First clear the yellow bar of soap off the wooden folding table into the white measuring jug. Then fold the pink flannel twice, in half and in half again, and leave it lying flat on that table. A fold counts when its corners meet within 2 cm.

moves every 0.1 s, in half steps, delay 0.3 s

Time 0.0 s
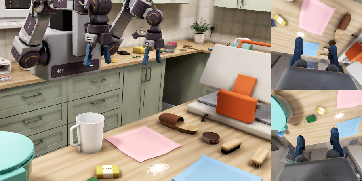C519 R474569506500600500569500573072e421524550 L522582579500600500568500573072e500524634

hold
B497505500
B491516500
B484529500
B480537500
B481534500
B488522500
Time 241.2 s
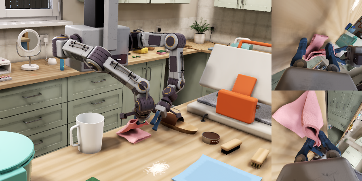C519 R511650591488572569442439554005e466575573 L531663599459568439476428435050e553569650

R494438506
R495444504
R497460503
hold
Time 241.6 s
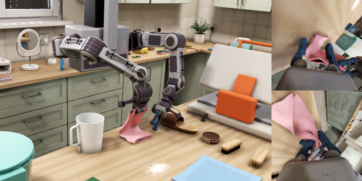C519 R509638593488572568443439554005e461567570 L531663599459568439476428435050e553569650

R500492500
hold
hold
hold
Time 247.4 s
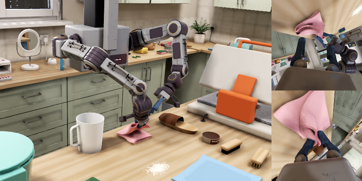C519 R512657591496578563439449560005e465579572 L528645605444565448519450416059e556555659

R475476522485500484500 L478500511526480536500
R475480522485500484500 L478500511526480536500
R477482522485500484500 L478500511526482536500
R478484523485500484500 L478500511525480534503
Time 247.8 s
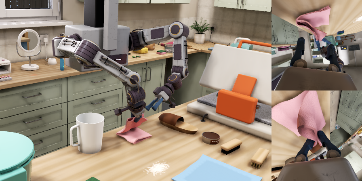C519 R508652594503583556434460564005e457571566 L525644607437559450538467413062e558557661

R480486523485500484500 L478500511525482534500
R479488521485500484500 L478500511525480534500
R479490519485500486500 L478500511526480536500
R484492515490498488500 L478500511524480537500
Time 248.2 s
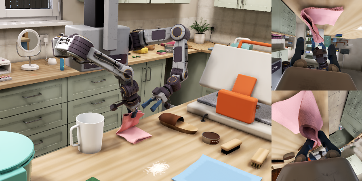C519 R505649598511587548431471567005e450567563 L522644609431554451552488415065e561561663

L480500510523482535500
L486500508516488524500
L493500504510492514500
hold
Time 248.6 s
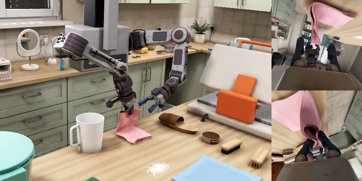C519 R501647601517589542429482568005e446564561 L518644611427546450561511421065e563565666

hold
hold
hold
hold
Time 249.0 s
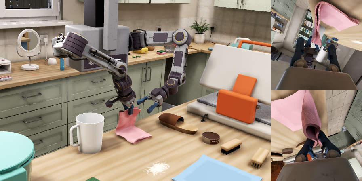C519 R501647601518589541429482568005e445564561 L517644611425543449563521425065e564567667

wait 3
L486506490498498501497
L472510477498494499495
L461514468498490499500
L460514466498490499485
L467510474499492498500
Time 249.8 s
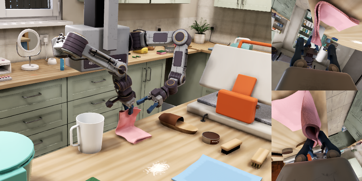C519 R501647601518589542429482568005e445564561 L516644611426543449563521426065e564567667

L474508485499494498476
L484504495
L490502501500498500473
L493500504
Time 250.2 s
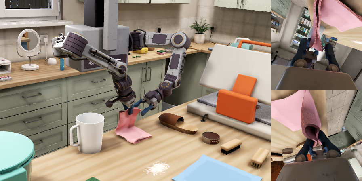C519 R501647601518589541429482568005e445564561 L509647605429543444567519429043e562571662

L493500504500500500490
L495500506500500500491
L495500506500500500492
L497500503500500500492
